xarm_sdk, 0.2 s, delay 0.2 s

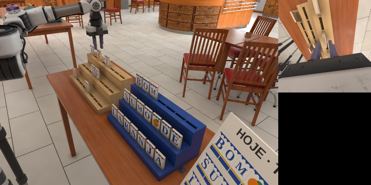R 695 307 234, 1 0 -100, 100 0 1, 26. Base. Camera 269 -709 592, 49 69 -52, 82 -57 2
arm.set_servo_cartesian([694.7, 306.6, 233.5, 179.7, 0.2, 90.3])
arm.set_gripper_position(203)
base.move(0.0, 0.0, 0.0)

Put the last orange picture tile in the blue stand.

arm.set_servo_cartesian([694.9, 306.4, 202.4, 180.1, -0.4, 89.8])
